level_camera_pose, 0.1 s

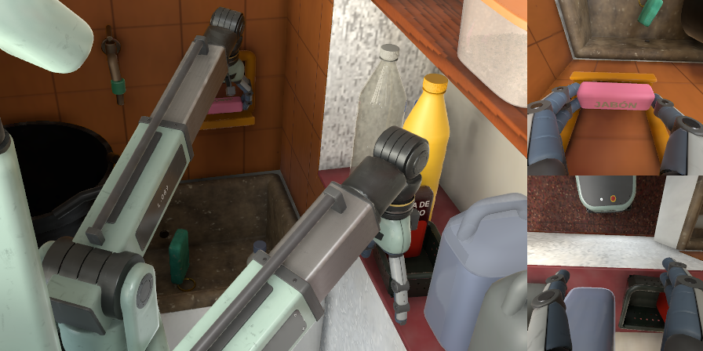R 202 736 756, 0 100 0, -31 0 95, 126, tips 0 -75 146, 12 74 147, -12 74 147. L -81 765 1379, -8 94 33, -98 -1 -20, 94, tips 0 57 146, 12 -55 147, -12 -54 147. Camera 1228, 1 58 82, 100 -2 0
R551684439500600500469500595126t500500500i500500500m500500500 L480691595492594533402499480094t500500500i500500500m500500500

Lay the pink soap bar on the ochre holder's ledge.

L479691597492594533402500479080t500478500i500517500m500517500
